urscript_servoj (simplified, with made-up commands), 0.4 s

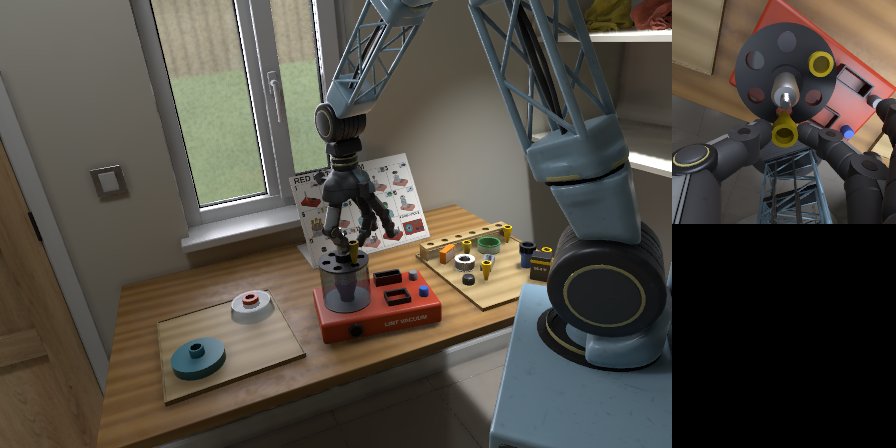R joints 4 16 -21 120 8 45 84, 547 -202 240, 0 0 -100, -41 -91 0, 21, tips 0 -23 176, 30 95 176, 0 21 178, -30 95 177. Torso joints 506. Base. Camera 119 649 699, 44 -80 -40, -89 -44 -10
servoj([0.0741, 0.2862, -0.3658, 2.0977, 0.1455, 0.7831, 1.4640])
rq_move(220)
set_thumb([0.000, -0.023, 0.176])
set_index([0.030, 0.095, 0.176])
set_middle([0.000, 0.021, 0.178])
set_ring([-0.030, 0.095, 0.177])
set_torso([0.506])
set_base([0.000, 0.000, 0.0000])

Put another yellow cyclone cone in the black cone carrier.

servoj([0.1065, 0.3183, -0.3306, 2.1155, 0.1549, 0.7319, 1.4567])
rq_move(245)
set_thumb([0.000, -0.014, 0.173])
set_middle([0.000, 0.008, 0.174])
set_base([0.000, 0.000, 0.0002])
